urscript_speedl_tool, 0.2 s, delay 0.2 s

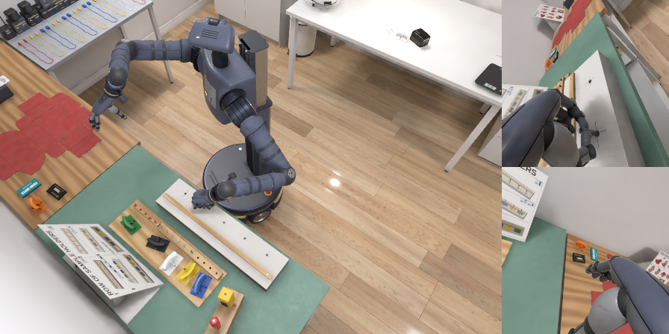R -614 1110 958, 0 100 0, -88 0 -47, 96, tips 15 -12 123, 21 106 124, 4 106 125, -13 107 122, -28 104 102. L -256 1380 702, -17 97 -18, 91 8 -41, 0, tips 18 -36 106, 19 -54 108, 7 -44 66, -10 -41 59, -22 -41 53. Base. Camera 1444, -3 84 55, 100 3 0

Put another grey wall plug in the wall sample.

speedl(in_tool([0.000, 0.000, 0.000, 0.00, 0.00, 0.00]), a=5) # right
rq_move(0) # right
set_thumb([0.000, 0.000, 0.000]) # right
set_index([0.000, 0.000, 0.000]) # right
set_middle([0.000, 0.000, 0.000]) # right
set_ring([0.000, 0.000, 0.000]) # right
set_little([0.000, 0.000, 0.000]) # right
speedl(in_tool([0.011, 0.001, 0.032, 0.00, 0.00, 0.00]), a=5) # left
rq_move(255) # left
set_thumb([0.000, 0.000, 0.000]) # left
set_index([0.000, 0.000, 0.000]) # left
set_middle([0.000, 0.000, 0.000]) # left
set_ring([0.000, 0.000, 0.000]) # left
set_little([0.000, 0.000, 0.000]) # left
set_base([0.000, 0.000, 0.00])
